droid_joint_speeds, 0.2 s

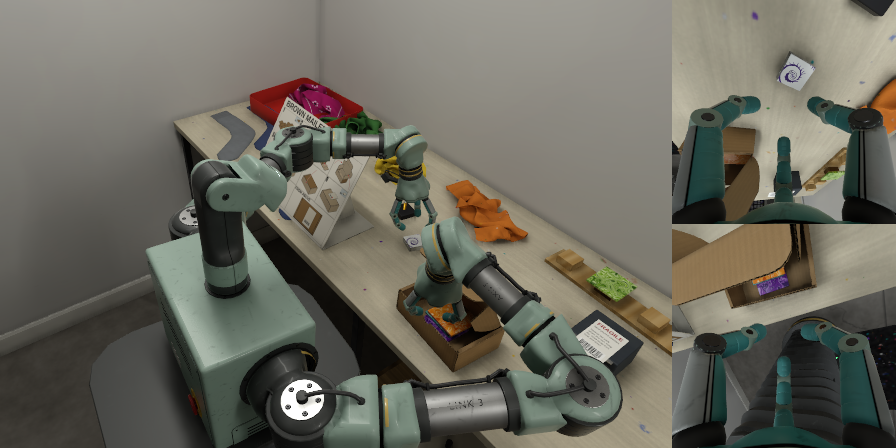R joints 97 32 -75 128 -126 111 15, 428 -67 215, 23 20 -95, -68 -67 -31, 46, tips 0 -31 146, 27 15 147, -27 15 147. L joints 91 38 -88 70 -117 95 48, 652 260 113, 15 -15 -98, 71 71 0, 61, tips 0 38 146, 33 -19 147, -33 -19 147. Torso joints 331. Base. Camera -115 -545 984, 41 65 -63, 86 -51 3

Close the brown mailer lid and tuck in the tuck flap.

[-0.36, -0.07, 0.12, 0.21, -0.42, 0.18, 1.53, 0.67, 0.000, 0.000, 0.000, 0.000, 0.000, 0.000, 0.000, 0.000, 0.000, 0.00, 0.00, 0.00, 0.00, 0.00, 0.00, 0.00, 0.57, 0.000, 0.000, 0.000, 0.000, 0.000, 0.000, 0.000, 0.000, 0.000, 0.000, 0.000, 0.000, 0.00]
